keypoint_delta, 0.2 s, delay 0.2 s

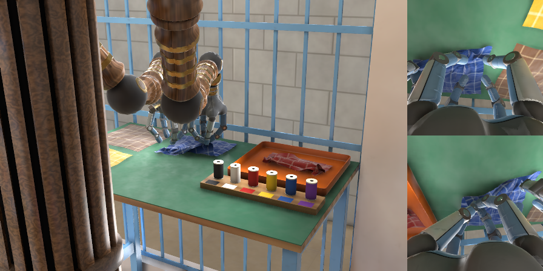R -2 572 1583, -7 99 10, -24 -11 96, 0, tips 0 0 179, 14 1 172, 2 13 175, -13 2 171. L -139 579 1647, 2 100 3, -93 3 -37, 56, tips 0 38 179, 37 1 179, 0 -38 178, -38 -1 178. Base. Camera 618, -1 33 94, 100 2 0

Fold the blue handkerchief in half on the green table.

R499501499t500525483i481499487m498472480r514498490 L492504496501498502496501492t500499500i500499500m500501501r500500500 B500500500
